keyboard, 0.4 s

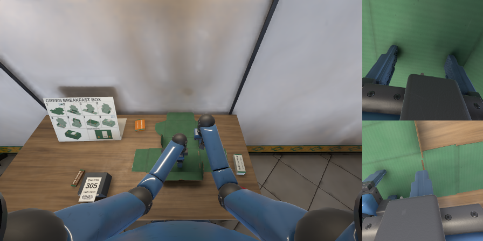R 118 762 436, 0 100 9, 100 0 -1, 0. L -7 866 377, 0 100 0, 0 0 -100, 83. Base. Camera 880, 0 79 62, 100 0 0

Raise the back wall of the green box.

R> d1 f10 w83 i2
